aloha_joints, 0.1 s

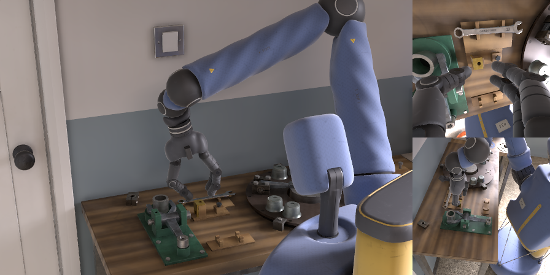R joints 156 18 -126 119 -70 56 -65, 539 -107 86, -12 -21 -97, -53 -81 24, 36, tips 0 -30 177, 15 29 178, -15 29 178. Torso joints 314. Camera -588 951 877, 67 -64 -38, -70 -72 -1
[2.717, 0.316, -2.197, 2.075, -1.216, 0.970, -1.128, 0.24, 0.000, -0.030, 0.177, 0.015, 0.029, 0.178, -0.015, 0.029, 0.178, 0.314]

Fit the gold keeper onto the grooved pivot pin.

[2.730, 0.288, -2.227, 2.068, -1.212, 0.964, -1.296, 0.24, 0.000, -0.030, 0.177, 0.015, 0.029, 0.179, -0.015, 0.029, 0.178, 0.314]
